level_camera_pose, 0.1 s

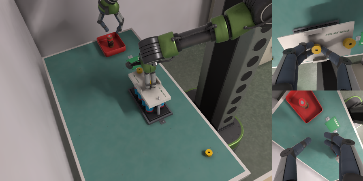R -149 657 932, 0 100 0, 99 0 -12, 34, tips 0 -26 145, 12 25 147, -12 25 147. L 8 726 656, 0 100 0, -15 0 99, 17, tips 0 17 144, 12 -18 146, -12 -17 146. Base. Camera 1557, -4 76 64, 100 6 0
R463664483500600500599500488034t500500500i500500500m500500500 L502681414500600500485500599017t500500500i500500500m500500500 B500500500

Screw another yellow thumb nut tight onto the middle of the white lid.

L502681414500600500550500586001t500486494i500513496m500512495
